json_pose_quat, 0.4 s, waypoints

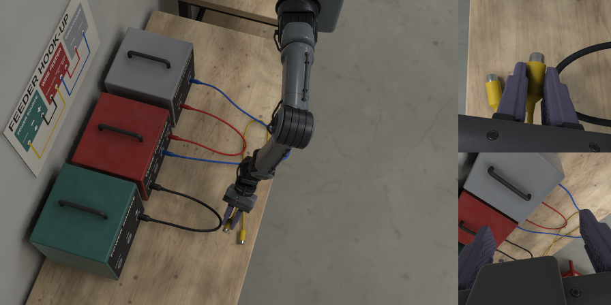R 454 60 552, 2 13 -99, -81 -57 -9, 94. L 200 687 100, 31 65 -70, 91 -42 1, 20. Base. Camera 205 1256 1913, 1 -41 -91, -100 -6 2
{"right": {"position": [0.454, 0.060, 0.552], "rotation": [0.061, -0.887, 0.457, 0.020], "gripper": 0.094}, "left": {"position": [0.200, 0.687, 0.100], "rotation": [0.205, -0.776, -0.498, -0.329], "gripper": 0.020}, "base": [0.000, 0.000, 0.000]}

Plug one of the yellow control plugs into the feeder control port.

{"left": {"position": [0.219, 0.634, 0.114], "rotation": [0.126, -0.851, -0.356, -0.364], "gripper": 0.000}}
